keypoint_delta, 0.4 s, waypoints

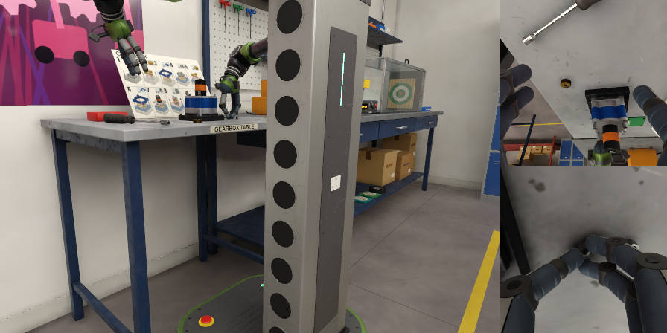R -80 50 1261, 0 100 3, 64 -2 77, 0, tips 0 -9 144, 12 10 147, -12 2 144. L -344 -95 984, 32 93 20, -53 0 85, 96, tips 0 57 145, 12 -56 147, -12 -56 147. Base. Camera 918, 0 20 98, 100 -1 0

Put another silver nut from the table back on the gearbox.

R500463500t500506497i500491496m500498500 L500500500497500503502500496t500500500i500500500m500500500 B500500500
